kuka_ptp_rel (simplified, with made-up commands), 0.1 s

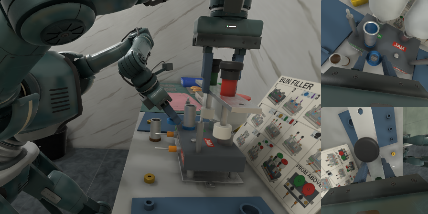R joints 128 32 -106 67 -63 108 -56, 513 -234 268, -1 -1 -100, -100 -1 1, 40. L joints 119 7 -103 108 -102 92 -65, 452 3 130, 62 22 -75, 30 -95 -3, 43. Torso joints 242. Base. Camera 394 -633 330, 2 97 -26, 100 -1 5

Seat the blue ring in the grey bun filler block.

R: PTP_REL {A1 0.11, A2 -0.12, A3 0.04, A4 -0.27, A5 0.04, A6 0.20, A7 -0.11}
R: GRIP(29.6)
L: PTP_REL {A1 -0.69, A2 -1.63, A3 0.14, A4 -2.96, A5 -1.42, A6 -3.19, A7 -4.75}
L: GRIP(31.8)
SET_torso({t1 -1.6})
